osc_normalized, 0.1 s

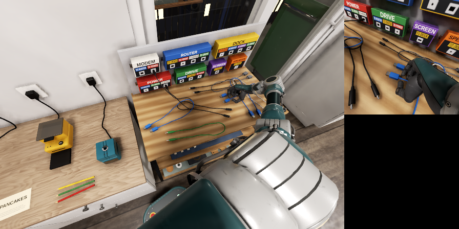R 345 -626 7, 6 43 -90, 99 -13 0, 6, tips 18 32 106, 18 63 109, 6 43 75, -10 40 66, -22 39 60. Base. Head -34 57. Camera 109 -46 664, 44 -30 -84, -57 -83 0

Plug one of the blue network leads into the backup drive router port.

[-0.001, 0.001, -0.013, 0.000, 0.000, 0.000, 0.87, 0.000, 0.000, 0.000, 0.000, 0.000, 0.000, 0.000, 0.000, 0.000, 0.000, 0.000, 0.000, 0.000, 0.000, 0.000, 0.000, 0.000, 0.000, 0.000, 0.000]
